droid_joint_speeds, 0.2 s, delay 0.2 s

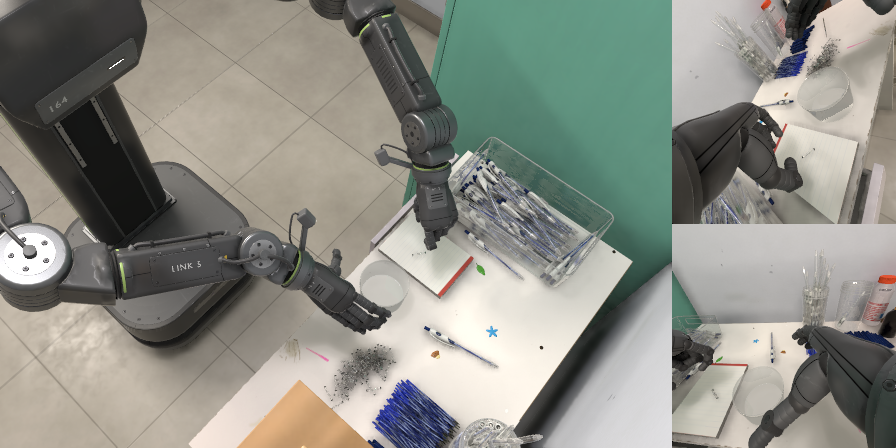R joints 80 14 -102 73 32 -33 125, 658 82 118, 17 69 -71, 97 -23 1, 81, tips 13 -28 92, 18 107 92, 3 107 94, -11 108 91, -25 103 72. L joints 83 40 -102 62 106 -38 -21, 665 242 81, -1 0 -100, -82 58 1, 20, tips 14 -17 91, 14 -62 92, 5 -37 62, -8 -34 56, -18 -33 50. Torso joints 639. Camera 866 -234 1027, -31 36 -88, 75 66 1

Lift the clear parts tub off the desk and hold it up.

[0.00, 0.00, 0.00, 0.00, 0.01, 0.00, -0.01, 0.00, 0.000, 0.000, 0.000, 0.000, 0.000, 0.000, 0.000, 0.000, 0.000, 0.000, 0.000, 0.000, 0.000, 0.000, 0.000, -0.02, -0.05, 0.03, -0.10, 0.04, -0.05, -0.11, 0.75, 0.000, 0.000, 0.000, 0.000, 0.000, 0.000, 0.000, 0.000, 0.000, 0.000, 0.000, 0.000, 0.000, 0.000, 0.000, -0.001]
